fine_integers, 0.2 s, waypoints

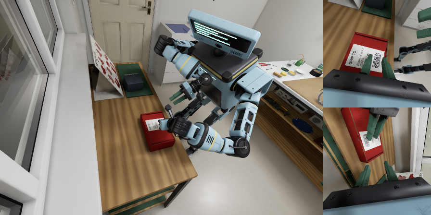R 441 54 170, 75 -16 -64, 63 -12 76, 40. L 537 117 104, -14 -71 -69, -98 20 0, 27. Base. Camera 904 501 734, -46 -54 -71, -84 52 16
44057,5423,16983,18336,15018,6831,4037,53686,11672,10357,15442,-18910,6585,2742,0,0,0

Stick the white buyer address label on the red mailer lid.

44049,5443,16981,18334,15016,6831,4037,54447,15173,12656,15425,-18889,6587,3789,-4,0,-1
